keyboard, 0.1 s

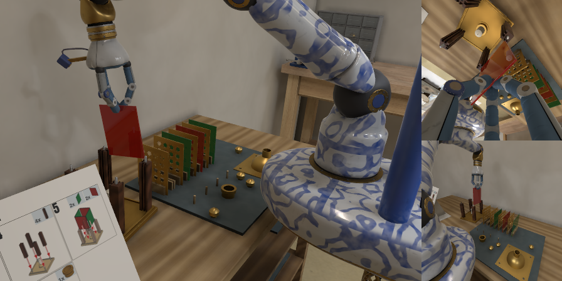R -195 274 819, 18 98 -5, 27 -1 96, 0, tips 0 -8 146, 4 5 145, -6 4 145. Base. Camera 542, 2 39 92, 100 -6 0

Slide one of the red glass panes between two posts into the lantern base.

> r2 z23
